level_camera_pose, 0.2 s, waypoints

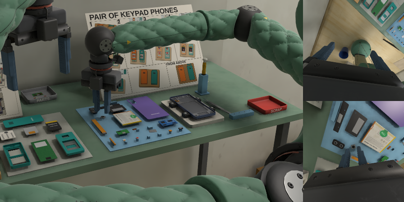R -135 570 1211, 1 100 0, 94 0 -33, 22. L -205 302 784, 0 100 0, 64 0 77, 110. Camera 604, 1 41 91, 100 -3 0
R466642553501600500594500467022 L449576446500600500564500577110

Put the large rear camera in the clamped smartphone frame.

R466644553501600500594499467022
